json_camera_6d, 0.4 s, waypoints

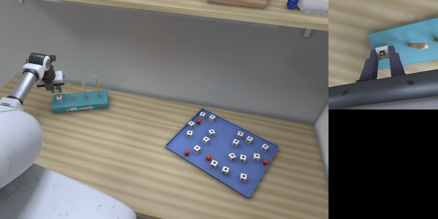R -495 -90 1204, -8 40 91, 99 -10 13, 21. Base. Camera 867, 2 -73 -68
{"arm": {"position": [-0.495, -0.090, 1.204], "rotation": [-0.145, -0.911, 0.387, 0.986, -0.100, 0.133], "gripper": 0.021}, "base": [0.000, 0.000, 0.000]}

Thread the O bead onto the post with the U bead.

{"arm": {"position": [-0.495, -0.071, 1.221], "rotation": [-0.144, -0.911, 0.387, 0.986, -0.099, 0.133], "gripper": 0.032}, "base": [0.000, 0.000, 0.000]}
